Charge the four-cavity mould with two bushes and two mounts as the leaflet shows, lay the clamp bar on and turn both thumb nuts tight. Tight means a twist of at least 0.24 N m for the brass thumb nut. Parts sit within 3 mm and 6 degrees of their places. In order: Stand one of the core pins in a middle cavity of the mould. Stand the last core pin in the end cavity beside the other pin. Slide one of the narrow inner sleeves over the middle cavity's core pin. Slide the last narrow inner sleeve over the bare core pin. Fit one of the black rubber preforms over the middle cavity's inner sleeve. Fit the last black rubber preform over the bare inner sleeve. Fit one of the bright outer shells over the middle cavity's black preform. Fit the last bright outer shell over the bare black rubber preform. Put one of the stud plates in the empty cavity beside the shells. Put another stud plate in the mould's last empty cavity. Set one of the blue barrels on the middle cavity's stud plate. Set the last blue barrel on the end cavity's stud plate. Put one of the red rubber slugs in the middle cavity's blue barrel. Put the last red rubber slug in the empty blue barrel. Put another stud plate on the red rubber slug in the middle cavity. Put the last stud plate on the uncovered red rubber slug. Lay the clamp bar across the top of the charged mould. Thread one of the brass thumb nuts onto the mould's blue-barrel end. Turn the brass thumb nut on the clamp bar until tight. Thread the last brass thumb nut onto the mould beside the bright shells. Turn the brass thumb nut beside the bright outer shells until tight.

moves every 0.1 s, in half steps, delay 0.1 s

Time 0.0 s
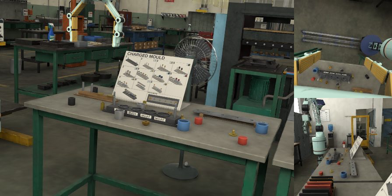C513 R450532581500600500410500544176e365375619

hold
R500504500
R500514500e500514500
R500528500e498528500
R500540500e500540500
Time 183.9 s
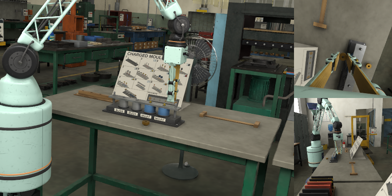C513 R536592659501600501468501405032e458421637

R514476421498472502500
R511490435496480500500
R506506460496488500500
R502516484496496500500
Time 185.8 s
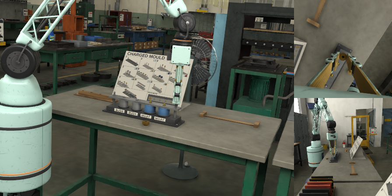C513 R539591640500600500490500401032e459420628

R500508500
R500510500
R500510500
R500510500
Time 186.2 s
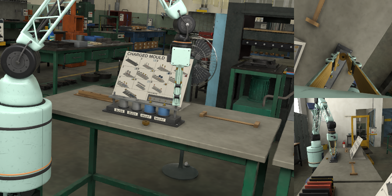C513 R539593640500600500490500401032e460421628

R500508500
hold
R500500500
hold
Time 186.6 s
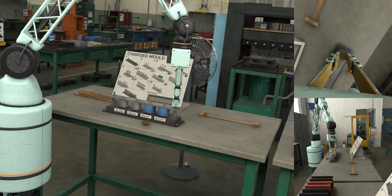C513 R539594640500600500490500401032e461422628

hold
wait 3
R500500500500534500500
R500500500500568500500
R500500500500582500500
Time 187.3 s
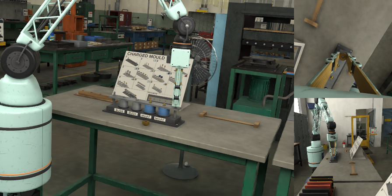C513 R539594640500600500481500402032e461422628

R500500500500582500500
R500500500500582500500
R500500500500582500500
R500500500500582500500
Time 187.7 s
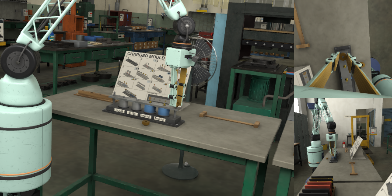C513 R539594640500600500428500431032e461422628

R500500500500582500500
R500500500500582500500
R500500500500582500500
R500500500500584500500
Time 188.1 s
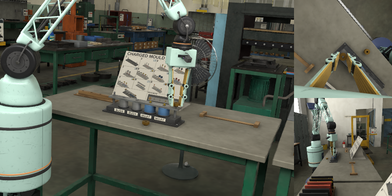C513 R539594640500600500401500486032e461422628

R500500500500584500500
R500500500500582500500
R500500500500582500500
R500500500500582500500
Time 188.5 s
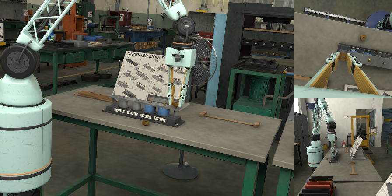C513 R539594640500600500411500546032e461422628

R500500500500582500500
R500500500500584500500
R500500500500584500500
R500500500500582500500
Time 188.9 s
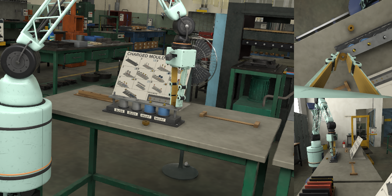C513 R539594640500600500454500589032e461422628

R500500500500582500500
R500500500500582500500
R500500500500582500500
R500500500500582500500
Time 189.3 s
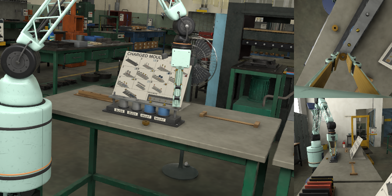C513 R539594640500600500514500599032e461422628

R500500500500584500500
R500500500500584500500
R500500500500582500500
R500500500500582500500
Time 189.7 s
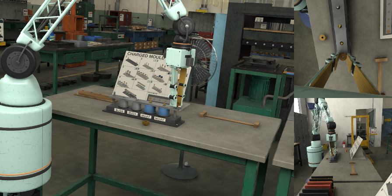C513 R539594640500600500569500572032e461422628

R500500500500582500500
R500500500500582500500
R500500500500582500500
R500500500500584500500
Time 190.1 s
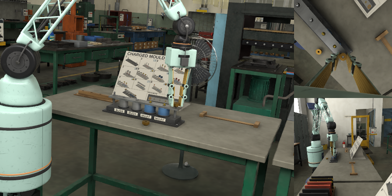C513 R539594640500600500598500519032e461422628

R500500500500584500500
R500500500500582500500
R500500500500582500500
R500500500500574500514
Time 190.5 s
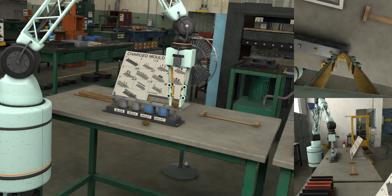C513 R539594640500600500591500458032e461422628

R500500500500544500511
hold
hold
R500500500500488500500
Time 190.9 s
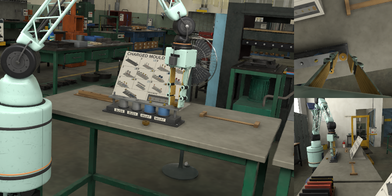C513 R539594640500600500571500429046e461422628

R500500500500458500500
R500500500500430500500
R500500500500418500500
R500500500500416500500
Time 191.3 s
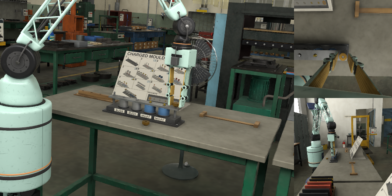C513 R539594640500600500588500452043e461422628

R500500500500418500500
R500500500500418500500
R500500500500418500500
R500500500500418500500
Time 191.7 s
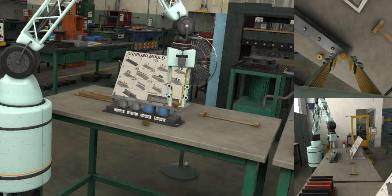C513 R539594640500600500599500512043e461422628

R500500500500418500500
R500500500500418500500
R500500500500418500500
R500500500500418500500
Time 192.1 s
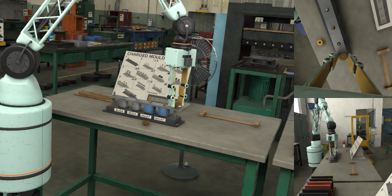C513 R539594640500600500574500567043e461422628

R500500500500418500500
R500500500500418500500
R500500500500418500500
R500500500500418500500
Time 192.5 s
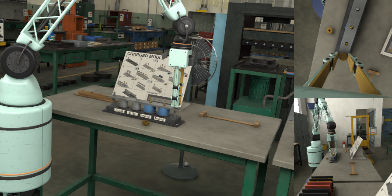C513 R539594640500600500522500598043e461422628

R500500500500416500500
R500500500500416500500
R500500500500418500500
R500500500498418500500
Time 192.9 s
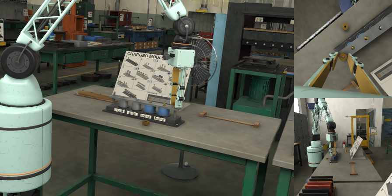C513 R539594640500600501460500592043e461422628

R500500500498418500500
R500500500500418500500
R500500498500418500500
R500500500500418500500
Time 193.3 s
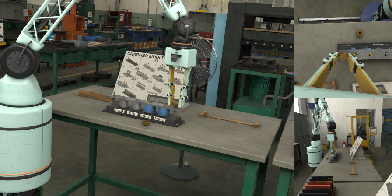C513 R539594640500600500415500552043e461422628

R500500502500418500500
R500500500500418500500
R500500500500418500500
R500500500500418500500
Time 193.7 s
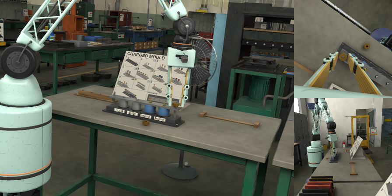C513 R539594640500600500400500493043e461422628

R500500500500418500500
R500500500500418500500
R500500500500418500500
R500500500500430500500
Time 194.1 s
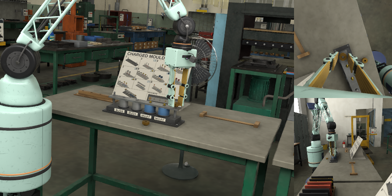C513 R539594640500600500423500437043e461422628

R500500500500462500500
R500500500500488500500
hold
hold
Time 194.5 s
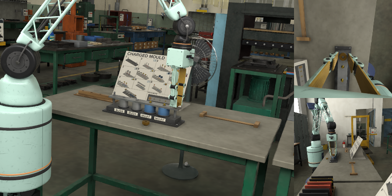C513 R539594640500600500447500415043e461422628

R500500500500502500480
hold
hold
hold
hold
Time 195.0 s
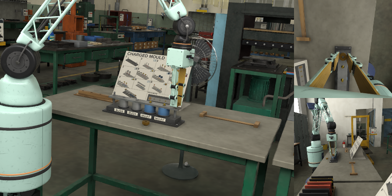C513 R539594640500600500447500415033e461422628

hold
R500500500500512500500
R500500500500544500500
R500500500500572500500
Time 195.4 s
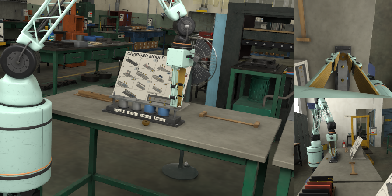C513 R539594640500600500444500417032e461422628

R500500500500582500500
R500500500500584500500
R500500500500584500500
R500500500500582500500
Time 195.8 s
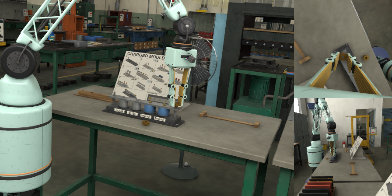C513 R539594640500600500408500461032e461422628

R500500500500582500500
R500500500500582500500
R500500500500582500500
R500500500500582500500
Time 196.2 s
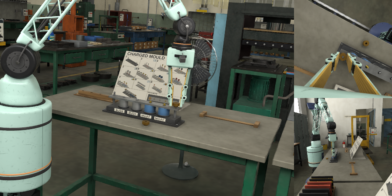C513 R539595640500600500402500521032e461422628

R500500500500584500500
R500500500500584500500
R500500500500582500500
R500500500500582500500
